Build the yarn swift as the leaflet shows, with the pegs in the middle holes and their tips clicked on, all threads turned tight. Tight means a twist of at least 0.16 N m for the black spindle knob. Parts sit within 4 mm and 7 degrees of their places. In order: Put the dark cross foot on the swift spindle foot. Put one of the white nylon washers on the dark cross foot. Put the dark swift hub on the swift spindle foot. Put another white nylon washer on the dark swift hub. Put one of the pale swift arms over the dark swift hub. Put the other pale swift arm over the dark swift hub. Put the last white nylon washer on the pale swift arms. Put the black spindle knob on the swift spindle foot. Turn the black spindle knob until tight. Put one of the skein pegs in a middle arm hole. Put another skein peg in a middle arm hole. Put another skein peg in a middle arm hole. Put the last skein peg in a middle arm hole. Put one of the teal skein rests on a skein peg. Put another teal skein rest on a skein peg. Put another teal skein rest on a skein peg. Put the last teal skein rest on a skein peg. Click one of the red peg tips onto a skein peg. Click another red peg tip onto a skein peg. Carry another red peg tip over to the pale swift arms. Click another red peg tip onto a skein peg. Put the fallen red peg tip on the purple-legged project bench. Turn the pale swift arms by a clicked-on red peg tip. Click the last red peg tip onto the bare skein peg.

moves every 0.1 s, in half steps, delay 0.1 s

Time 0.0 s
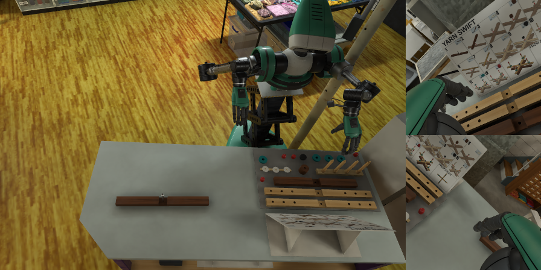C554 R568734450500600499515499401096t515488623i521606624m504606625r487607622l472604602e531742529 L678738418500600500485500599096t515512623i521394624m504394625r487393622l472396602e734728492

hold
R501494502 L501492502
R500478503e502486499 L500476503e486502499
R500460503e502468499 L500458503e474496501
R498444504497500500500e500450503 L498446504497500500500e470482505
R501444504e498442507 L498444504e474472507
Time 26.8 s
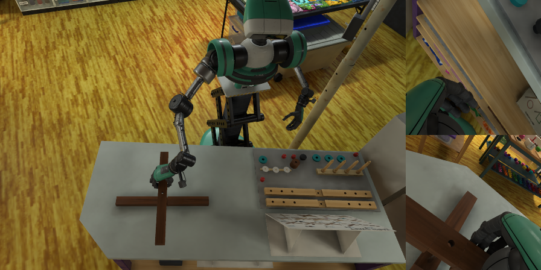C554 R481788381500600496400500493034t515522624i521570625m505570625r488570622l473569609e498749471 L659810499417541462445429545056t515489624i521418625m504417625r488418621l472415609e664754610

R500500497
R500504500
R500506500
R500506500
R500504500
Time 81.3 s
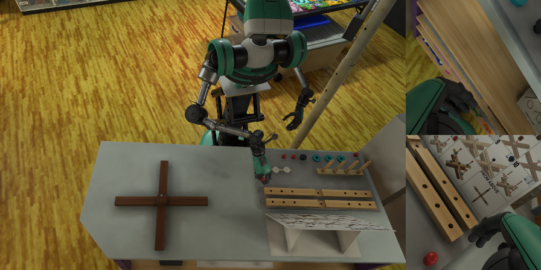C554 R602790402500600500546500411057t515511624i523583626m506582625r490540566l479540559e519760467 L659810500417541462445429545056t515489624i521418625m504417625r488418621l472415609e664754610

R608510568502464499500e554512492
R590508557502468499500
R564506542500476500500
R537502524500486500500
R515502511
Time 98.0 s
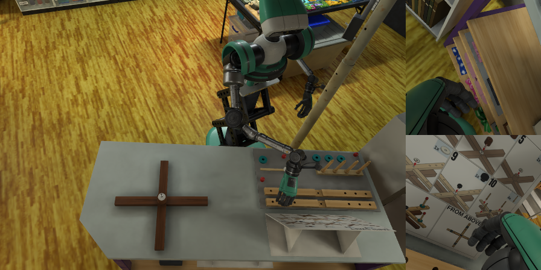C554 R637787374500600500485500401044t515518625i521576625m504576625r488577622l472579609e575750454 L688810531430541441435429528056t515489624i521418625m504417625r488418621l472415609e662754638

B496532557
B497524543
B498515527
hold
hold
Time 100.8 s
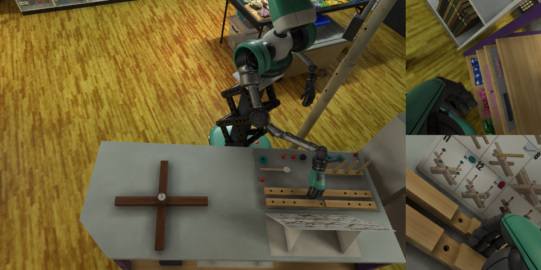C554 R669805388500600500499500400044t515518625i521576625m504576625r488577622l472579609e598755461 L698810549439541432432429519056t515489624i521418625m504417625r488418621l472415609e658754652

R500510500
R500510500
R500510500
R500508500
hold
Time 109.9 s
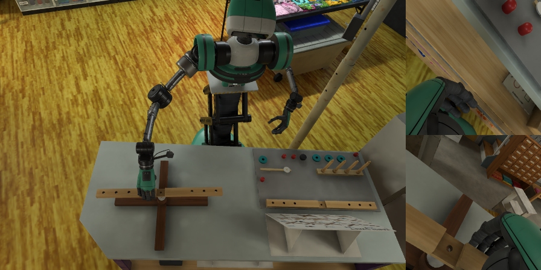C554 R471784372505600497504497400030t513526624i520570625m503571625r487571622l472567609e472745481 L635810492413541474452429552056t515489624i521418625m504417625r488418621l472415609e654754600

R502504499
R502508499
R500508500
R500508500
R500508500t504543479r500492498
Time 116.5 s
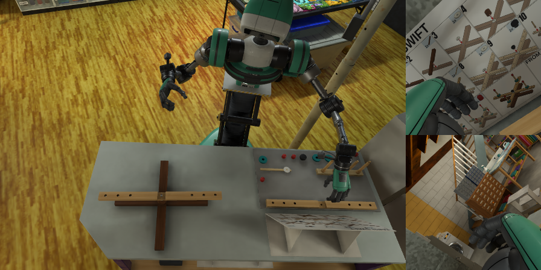C554 R495712446569500428428500431055t515512624i521581626m504582625r488582622l473584609e496772557 L669774373500600500502500600049t515485624i521421625m504421625r488420621l472418609e691743477

hold
L500522500
L502548499
L503572497
L502574496
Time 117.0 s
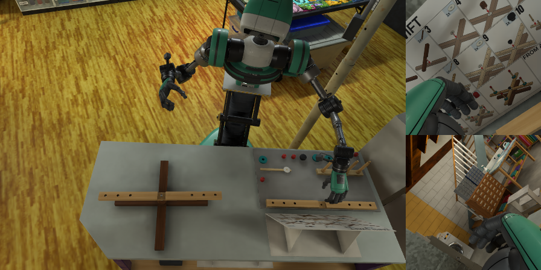C554 R495712446569500428428500431055t515512624i521581626m504582625r488582622l473584609e496772557 L669780373500600500502500600049t515485624i521421625m504421625r488420621l472418609e690745478

L502564499499498498500
L500542497
L500522500
hold
hold
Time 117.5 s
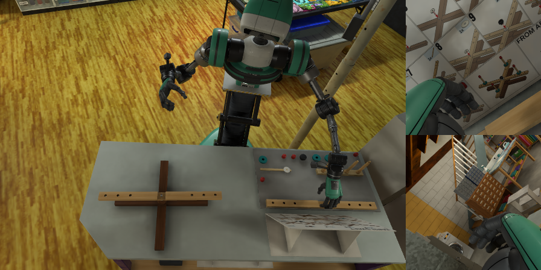C554 R495712446569500428428500431055t515512624i521581626m504582625r488582622l473584609e496772556 L669792372500600500501500600049t515485624i521421625m504421625r488420621l472418609e688749479

hold
L500520500
L500542500
L500562500
L500566500
L500558500
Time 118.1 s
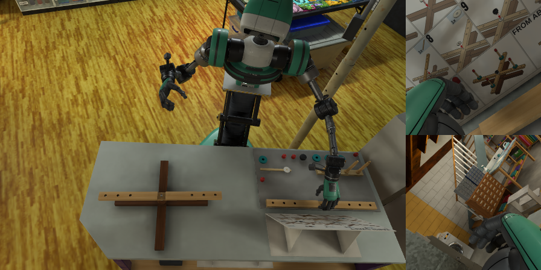C554 R495712446569500428428500431055t515512624i521581626m504582625r488582622l473584609e496772557 L669801372500600500501500600049t515485624i521421625m504421625r488420621l472418609e686752480

L501540502500500500500
L500518500
hold
L500498500
hold
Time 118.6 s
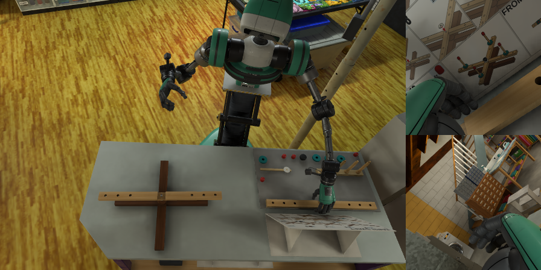C554 R495712446569500428428500431055t515512624i521581626m504582625r488582622l473584609e496772557 L669808372500600500501500600049t515485624i521421625m504421625r488420621l472418609e685753480

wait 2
Lt500495500i500505500m500505500r500505500l500504500
L500498500
Lr500505500l500504500
L500500500t500496500i500504500m500504500r500505500l500504500
Li500504500m500504500r500505500l500504500
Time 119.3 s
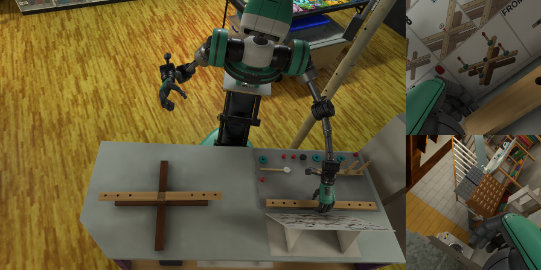C554 R495712446569500428428500431055t515512624i521581626m504582625r488582622l473584609e496772557 L669808372500600500501500600039t515480624i521426625m504426625r488426621l472423609e685753480

Lt500497500i500504500m500504500r500504500l500504500
Lt500497500i500504500m500505500r500504500l500505500
Lt500497500i500499500m500499500r500504500l500505500
Lt500492499i500503500m500501500r500504500l500504500
Lt502474492i500513497m500506498
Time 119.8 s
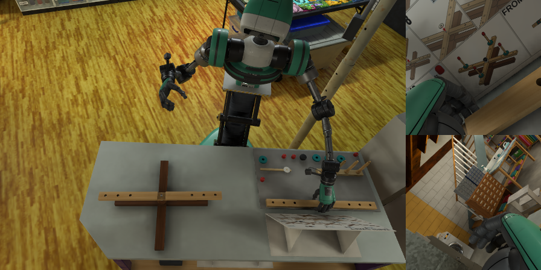C554 R495712446569500428428500431055t515512624i521581626m504582625r488582622l473584609e496772557 L669808372500600500501500600034t515478624i521429625m504429625r488432621l472430609e685753480

Lt504459483i499523493m500512496
Lt505456479i499525491m500514495
Lt505457479i499527490m500516494r500503500l500502500
Lt505457479i500528490m500517494r500505500l500503500
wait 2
L500498500r501508497
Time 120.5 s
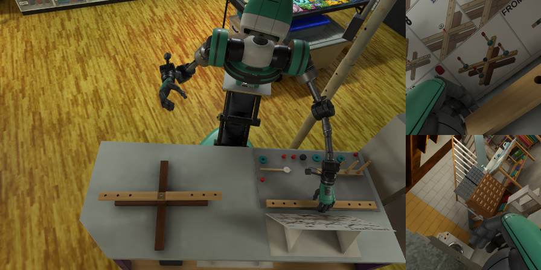C554 R495712446569500428428500431055t515512624i521581626m504582625r488582622l473584609e496772557 L669808372501600500501500600029t516474624i522430625m504430625r488433622l472434609e685753480

L500492500
L500480500
L500468500
L498468501
L498474501r500504499
Lm501516494r500501500
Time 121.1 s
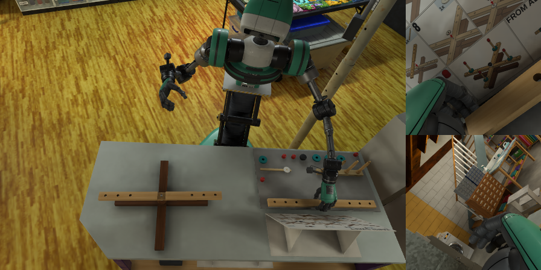C554 R495712446569500428428500431055t515512624i521581626m504582625r488582622l473584609e496772556 L669803372500600500501500600029t516474624i522430625m504430626r489440619l472434609e686752480

hold
hold
hold
R527500492500490500500 L495474504500500503500
R559500480500480500500 L491448508500500506500
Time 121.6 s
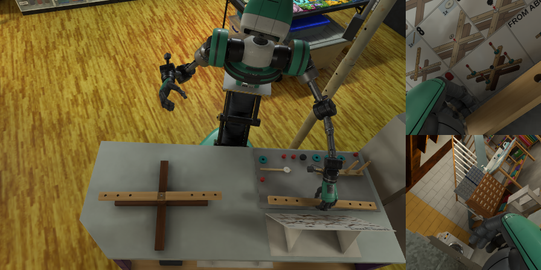C554 R496712446569500428428500431055t515512624i521582626m504582625r488582622l473584609e496772556 L669802372500600500501500600029t516474624i523430625m505429626r488441619l472434609e687752480

R591500470500470500500 L476426518501502513500
R610500467500466500500 L461422529502502520500e528486513
R618500468500462500500 L451424538504502526500
R621500471500460500500 L446426542504502529500
R622502475500460500500 L443430545504502531500
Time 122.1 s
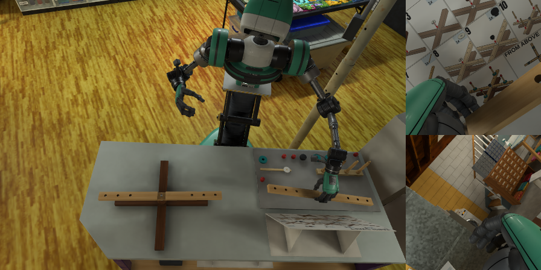C554 R522712439587500451451500413055t515512624i521581626m504582625r488582622l473584609e492770547 L660784378484599501502499600029t516474624i523430625m505429626r488441619l472434609e693750484

R623502480500462500500 L445430543504502531500
R620500485500464500500 L443430545504502531500
R613500489500466500500 L443430545504502531500
R588500494500472500500 L442430543504502531500
R558500497500482500500 L442430543505504533500
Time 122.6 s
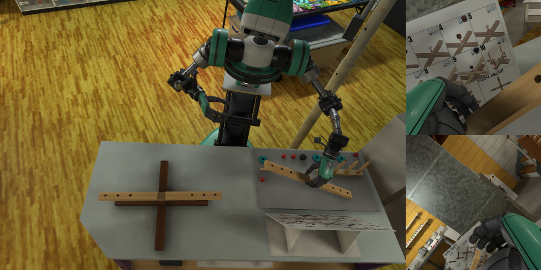C554 R552712436598500481481500402055t515512624i521581626m504582625r488582622l473584609e492768532 L645767389458591503504498600029t515474624i523430625m505429626r488441619l472434609e696750488

R528500499500492500500 L442430543505504533500
L442432543504502531500
L443432545502502530500
R498498501500500500500 L443432545504502531500
L442432543504502531500
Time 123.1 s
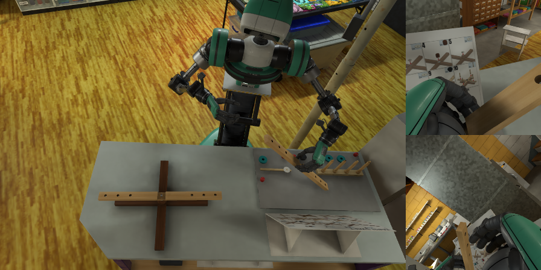C554 R558713436599500486486500401055t515512624i521581626m504582625r488582622l473584609e492768529 L630751399437578506506498600029t515474624i523430625m505429626r488441619l472434609e696752489

L442434543504502531500
L442434543502502530500
L442432543502502533500
L442434543502504533500
L442434543504504531500e483514496
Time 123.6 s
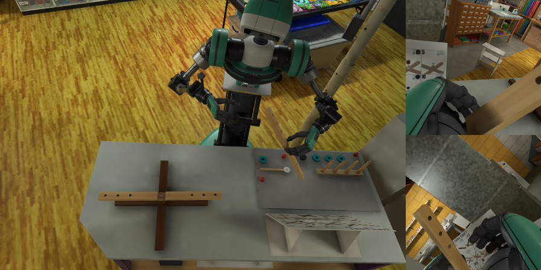C554 R558712436599500486486500401055t515512624i521581626m504582625r488582622l473584609e492768529 L613731411417555508509498600029t515474624i523430625m505429626r488441619l472434609e691757489

L442434543502502530500t507457479m500518493r500501500
L440434544502502530500
L440434544504502531500
L440434544504502531500
L440436544504502531500
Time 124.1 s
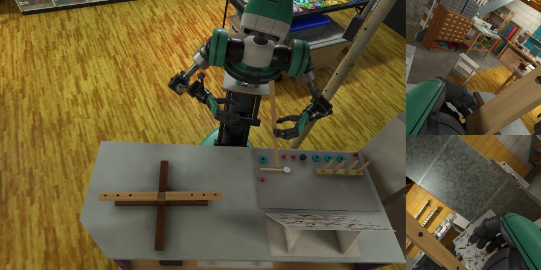C554 R558712436599500486486500401055t515512624i521581626m504582625r488582622l473584609e492768529 L597714422405530511511498599029t516474624i523430625m504429626r488442619l472434609e684761486

L442436543501502531500r499499501
L442438543502502530500
L446440539503502527500
L458454531501502523500r500497501
L473470521500502516500
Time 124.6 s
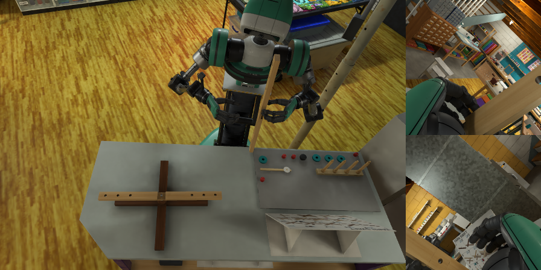C554 R558712436599500486486500401055t515512624i521581626m504582625r488582622l473584609e492768529 L584699431401507513513500599029t516474624i523430625m504430626r488441620l472434609e675764483

L487484509
Lr500501500
hold
L501500502
R503500500t500503500i500498500m500498500r500497500l500498500 Li497528490r500499500
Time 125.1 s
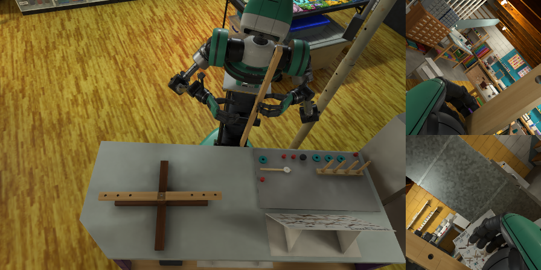C554 R558713436599500486486500401055t515512624i521581626m504582625r488582622l473584609e492768529 L580694434401500514514500599029t516474624i523430625m504430626r488439621l472434609e671765482

R514496501500500503500t501508500i500496500
R530492498501500504500t500502500i500498500r500498500l500499500
R546492494501500504500t500508499i500496499m500497499l500499500 L500498500501500502500i501528490m501517493r500501500
R556492494501502504500t500498500i500501500m500499500
R560494493501502504500i500501500
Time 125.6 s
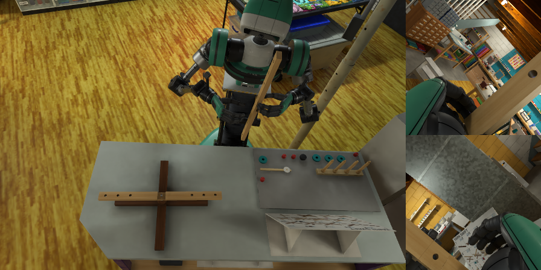C554 R566711435599503486486500401044t515519624i521577625m504578625r488580622l473582609e493767524 L580694434401500514514500599029t518474624i520429625m504430625r488440621l472434609e671765482

R556498494 Lt503457479r500499500
R543500494 Lt502457479r500498501
R529500496
Lr500501500
R504500502 Lr500500499
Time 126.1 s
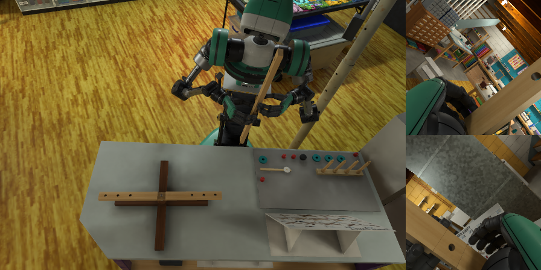C554 R576711434599504486486500401049t515515624i521579626m504579625r488580622l473582609e498768518 L580694434401500514514500599029t516474624i520429626m504430625r488439621l472434609e671765482

hold
hold
R500500503504500499500t500503500i500497500m500497500r500497500l500499500 Lt504458480r500503499
R500500506507502496500t500505500i500495500m500495500r500495500l500496500
R500500506506502498500i500495500r500495500
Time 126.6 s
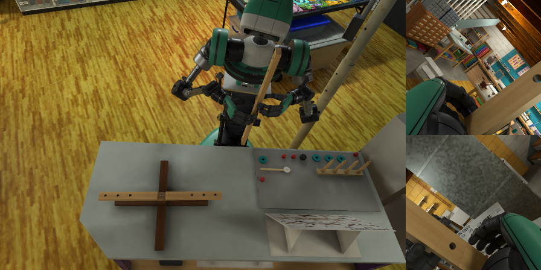C554 R576711434599503485485503401045t515517624i521577626m504577625r488578622l473580609e498768518 L580694434401500514514500599029t516474624i520429626m504430625r488441619l472434609e671765482

Rt500504500i500494500m500495500r500495500l500496500 Lr500499501
Rt500504500i500494500m500495500r500495500l500496500
Ri500494500m500495500r500495500
R500500500t500504500i500499500m500495500r500495500l500496500 Lt503458480r500497501
Rt500499500i500498500m499500500r500494500l500496500
Rt501517496i500490498m500496499l500492500
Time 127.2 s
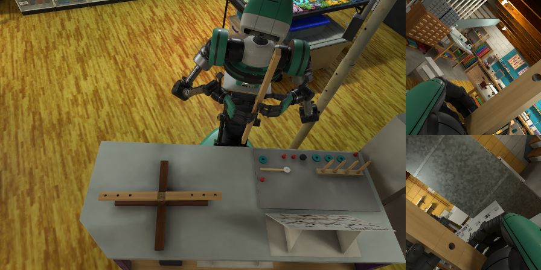C554 R576712435599503485485504401034t516522624i521571626m504570626r488570622l473574609e498769518 L580694434401500514514500599029t516474624i520429626m504430625r488440620l472434609e671765482

Rt503535488i499480494m500492497r500495499 Lr500501500
Rt505547478i499474490m501487495r500493498
Rt505545479r500492497
Rt505545478i499473490m501486495l500498500 Lr500499500
Lr500497501
Rt505545478m500486495
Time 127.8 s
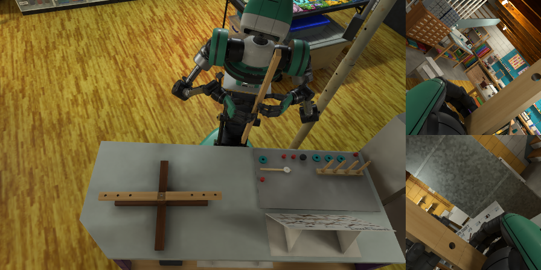C554 R576711435599503485485503401030t515525624i518569625m504569625r487568622l472565609e498769519 L580695434401500514514499599029t516474624i520429626m504430625r488440620l472434609e671765482

Rr501493498 Lt502458480r500501500
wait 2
L501500502t500477493i500515496m501509497r500499500
Lt501500500i500501500m500501500r500499500
L501498502t500501500i500499500m500499500r500498500l500499500
L501498502t500501500i500498500m500499500r500498500l500498500
Lt500501500i500499500m500498500r500497500l500497500
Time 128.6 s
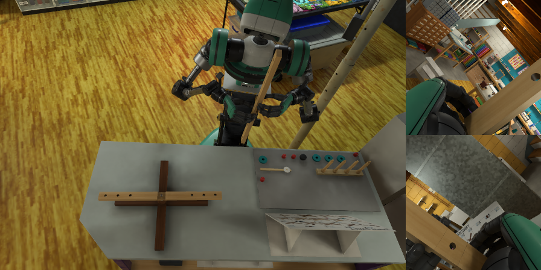C554 R576712435599503485485503401030t515524624i518569625m503569625r487568622l472565609e498769519 L580695434401500514514500599033t516476624i520427626m504428626r488439620l472433609e671765482

Lt500502500i500499500m500498500r500496500l500496500
Lt500509500i500493500m500492500r500488501l500488500
L503500500t499511500i501489499m500488499r500483501l500486500
L510500499i501489499m500491499r500486501l501490500
R497498500501500502500t504545478i503471489 L521498497i501495499m500498499r500492500l501495500
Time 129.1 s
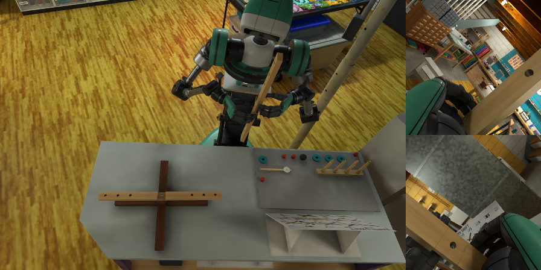C554 R576712435599503485485504401029t516525624i517569625m503569625r487567621l472565609e498769519 L581695434401500514514500599052t516484624i520417625m504418626r488424621l472420610e671765482

R479506497507506505500 L539498495t500501500i501502500m500503500
R455516491514512507500 L546506494i500506500
R431528486521520511500t502545478i495474490 L539532495506500498500m500502500
R416536483525524513500 L526564499511500498500
R408538483527526516500 L521598503517498495500
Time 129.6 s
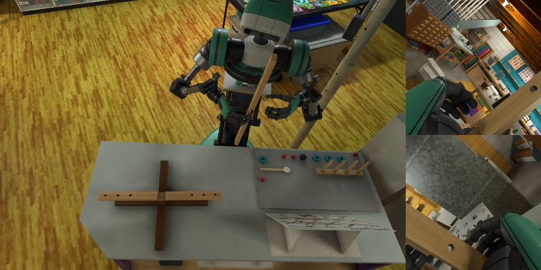C554 R565716432596512476474513404030t514524624i525568626m504569625r487569622l472565609e492766522 L590699433401500513513497599053t515487624i521419625m504419625r488420621l473417610e678767489

R409538484527524516500 L524622509522498494500
R410536486527524516500 L530630516525498492500
R410536489527526516500 L534630521525498492500
R409536490527526516500t506545478i498473490m501487496 L538626525525496492500e526518602
R408538493527526516500 L539626529525494492500
